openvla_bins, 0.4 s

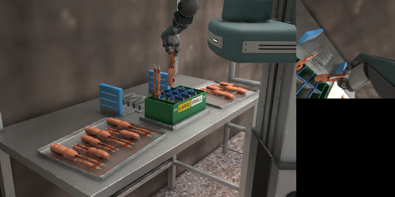R 105 -196 1372, 21 82 54, -68 -28 68, 12, tips 16 28 124, 15 66 125, 7 44 67. Base. Camera 522, 0 -95 -32

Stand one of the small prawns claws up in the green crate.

128 128 129 124 131 131 0 128 128 128 128 128 128 128 128 128 128 128 128
